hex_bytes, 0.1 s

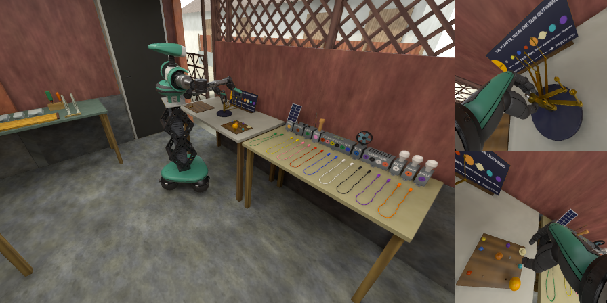R 81 588 1849, 0 100 0, 91 0 42, 20, tips 15 22 125, 15 72 125, 6 43 74, -10 40 66, -21 39 60. L -47 721 2202, 5 100 7, -64 9 -76, 19, tips 14 -30 124, 24 -64 125, 6 -64 126, -10 -43 56, -22 -42 51. Base. Camera 1659, -1 53 85, 100 1 0

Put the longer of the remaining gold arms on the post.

800800800800800800CA58008008008008008008008008008008008008008008007FF8007EE800800800C397FF8147FF8027E48018007E3803800800800800800800800800800
